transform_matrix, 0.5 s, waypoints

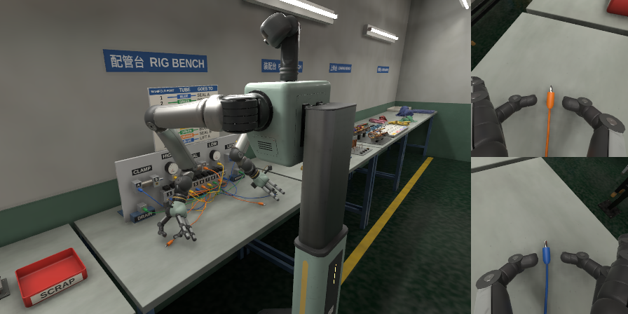R 305 -273 28, -40 -55 -74, -88 47 13, 32, tips 0 -26 129, 23 102 129, 0 24 130, -23 102 129. L 355 358 31, -33 59 -74, 92 36 -12, 36, tips 0 28 129, 23 -101 130, 0 -26 131, -23 -102 129. Base. Camera -458 797 637, 67 -68 -29, -72 -70 -2
right matrix: -0.272 -0.875 -0.400 0.305 -0.695 0.466 -0.547 -0.273 0.665 0.129 -0.736 0.028; gripper: 0.032; thumb: 0.000 -0.026 0.129; index: 0.023 0.102 0.129; middle: 0.000 0.024 0.130; ring: -0.023 0.102 0.129
left matrix: -0.198 0.925 -0.325 0.355 0.722 0.362 0.590 0.358 0.663 -0.118 -0.739 0.031; gripper: 0.036; thumb: 0.000 0.028 0.129; index: 0.023 -0.101 0.130; middle: 0.000 -0.026 0.131; ring: -0.023 -0.102 0.129
base: 0.000 0.000 0.000

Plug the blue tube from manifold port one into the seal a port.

right matrix: -0.272 -0.876 -0.399 0.305 -0.696 0.466 -0.547 -0.274 0.664 0.129 -0.736 0.008; gripper: 0.018; thumb: 0.000 -0.021 0.129; middle: 0.000 0.015 0.130; ring: -0.023 0.103 0.129
left index: 0.023 -0.103 0.128
